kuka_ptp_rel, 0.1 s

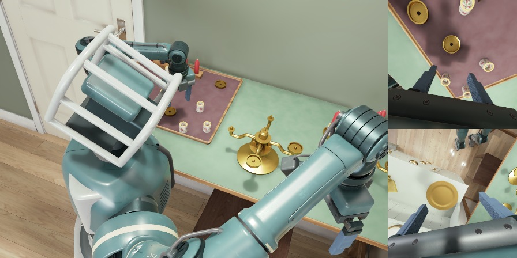R joints -13 144 42 73 -39 115 -157, 371 -305 472, 0 0 -100, 0 100 0, 110. L joints 90 109 -84 128 94 -94 -56, 257 447 106, 0 0 -100, 97 25 0, 66. Torso joints 465. Base. Camera 58 -603 1040, 17 68 -71, 98 -20 4

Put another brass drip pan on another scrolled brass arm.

L: PTP_REL {A1 -0.16, A2 1.79, A3 -1.90, A4 -1.05, A5 -1.16, A6 1.68, A7 -2.86}
